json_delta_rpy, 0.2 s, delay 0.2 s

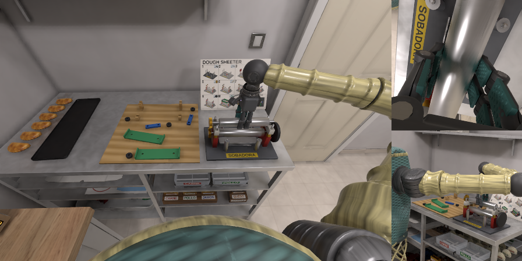R 566 -400 1013, 0 0 -100, 95 -30 -1, 43. Base. Head -19 45. Camera 128 -28 1497, 66 -23 -71, -32 -95 0

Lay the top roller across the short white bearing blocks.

{"arm": {"position": {"x": 0.0, "y": 0.1, "z": -8.4}, "grip": 0.29}}
